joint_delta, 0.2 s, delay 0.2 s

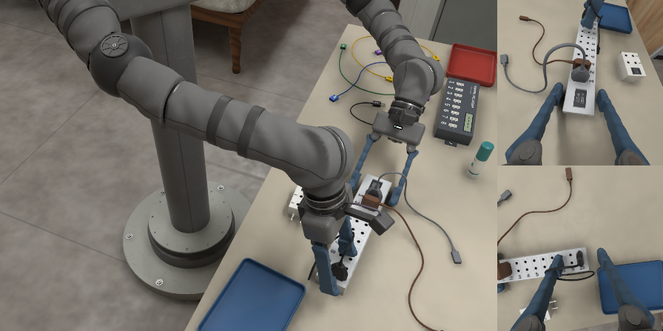R joints 75 -1 -81 37 -132 80 -16, 733 6 59, 24 13 -96, 52 -86 1, 72. L joints 31 42 -37 88 -117 64 -61, 610 200 21, 37 -62 -69, -86 -52 0, 72. Camera 1015 -341 762, -59 35 -73, 50 86 0

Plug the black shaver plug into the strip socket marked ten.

R504512497525497510510502 L506495497497495502504500
